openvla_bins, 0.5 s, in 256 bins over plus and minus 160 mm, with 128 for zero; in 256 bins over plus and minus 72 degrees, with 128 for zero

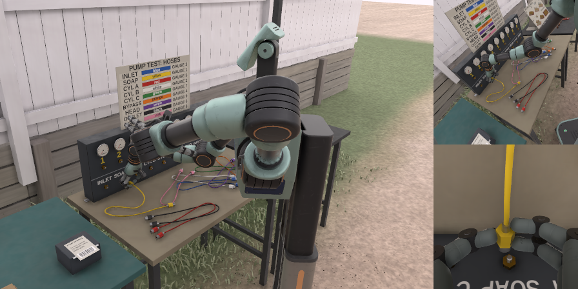R -415 196 1770, -25 79 55, -61 31 -73, 13, tips 0 -17 129, 12 13 130, -12 13 130. L -159 -20 1063, -3 -8 100, 90 44 6, 126, tips 0 102 126, 12 -103 129, -12 -103 129. Base. Camera 981, 3 -91 -42

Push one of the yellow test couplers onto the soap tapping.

126 129 129 128 128 128 1 128 128 128 128 128 128 128 128 128 128 128 128 128 128 128 255 128 128 128 128 128 128 128 128 128 128 128 128
